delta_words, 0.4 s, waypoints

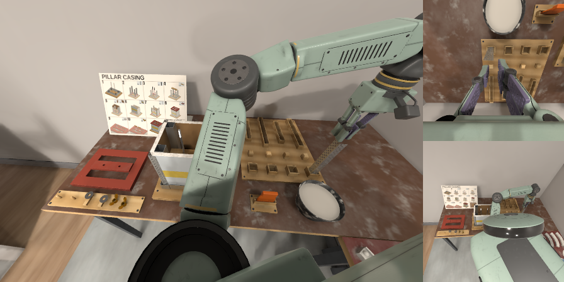R 400 298 311, 0 100 0, -100 0 8, 18. Base. Head -17 47. Camera 528, 0 73 68, 100 0 0

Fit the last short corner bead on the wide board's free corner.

R down 27 away 1 tipaway 0 B500500500
